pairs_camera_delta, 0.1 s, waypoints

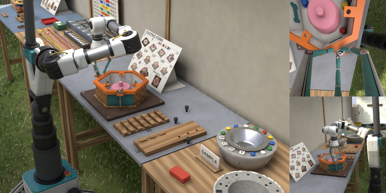R -266 -147 2396, 1 88 47, -100 5 -7, 32, tips 0 -22 200, 19 8 199, -20 13 200. Base. Camera 1138, -1 -88 -47

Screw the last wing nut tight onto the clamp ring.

position x=+0 y=+1 z=-3 rotation rx=+0.0 ry=+14.1 rz=+7.5 grip=+1 thumb thumb_x=+0 thumb_y=+0 thumb_z=-1 index index_x=+1 index_y=+7 index_z=+0 middle middle_x=+0 middle_y=-3 middle_z=-1
